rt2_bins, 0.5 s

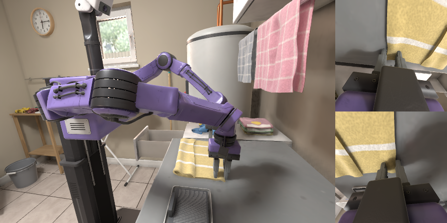R 571 -145 866, -7 0 -100, 100 1 -7, 24. L 567 115 865, -7 0 -100, -100 -1 7, 25. Base. Camera 508 -629 1222, -22 94 -25, 98 21 -6

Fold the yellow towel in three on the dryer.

0 123 128 127 127 129 128 225 124 128 128 128 128 128 225 128 128 128
